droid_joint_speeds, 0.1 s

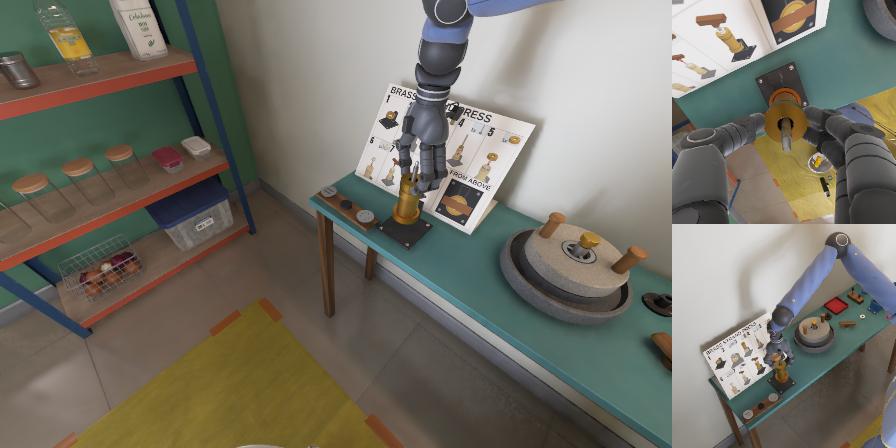R joints 127 21 -117 108 -68 27 -38, 720 -32 181, 1 0 -100, -84 -55 0, 47, tips 0 -35 176, 15 34 177, -15 35 178. Torso joints 523. Camera 151 12 570, 68 18 -71, 24 -97 -1

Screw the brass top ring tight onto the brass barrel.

[0.04, -0.01, -0.04, 0.00, 0.04, 0.03, 1.43, 0.79, 0.000, 0.000, 0.000, 0.000, 0.000, 0.000, 0.000, 0.000, 0.000, -0.007]
